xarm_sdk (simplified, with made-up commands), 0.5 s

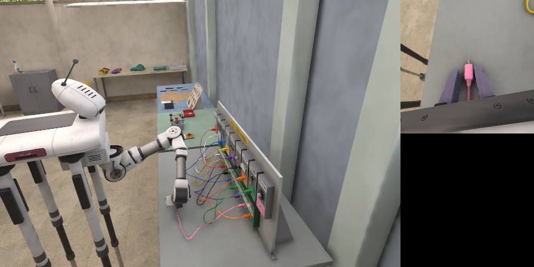R 519 -132 16, -3 71 -70, 100 4 0, 27. Base. Camera 376 -1157 879, 26 87 -42, 95 -30 -4
arm.set_servo_cartesian([519.5, -132.3, 15.6, 179.8, -45.2, 92.7])
arm.set_gripper_position(209)
base.move(0.0, 0.0, 0.0)

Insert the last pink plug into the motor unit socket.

arm.set_servo_cartesian([520.0, -131.6, 14.6, 179.7, -45.2, 92.8])
arm.set_gripper_position(0)
base.move(0.1, 0.0, 0.0)
